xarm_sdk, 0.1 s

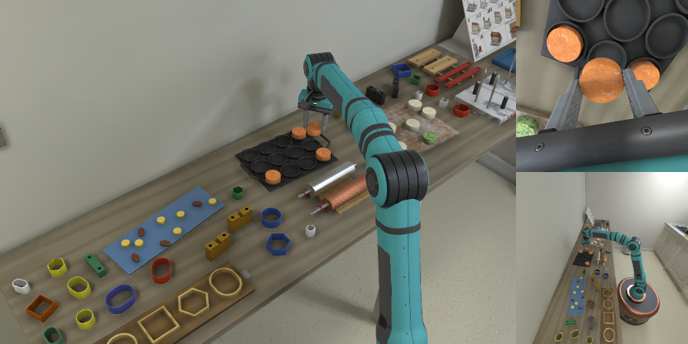R 594 -600 99, 0 -1 -100, 99 14 0, 49. Camera 79 742 1181, 35 -65 -67, -88 -48 0
arm.set_servo_cartesian([593.9, -600.4, 99.2, -180.0, 0.3, 98.0])
arm.set_gripper_position(377)

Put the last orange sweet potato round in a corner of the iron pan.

arm.set_servo_cartesian([653.4, -547.2, 99.5, -179.9, -0.3, 96.5])
arm.set_gripper_position(365)
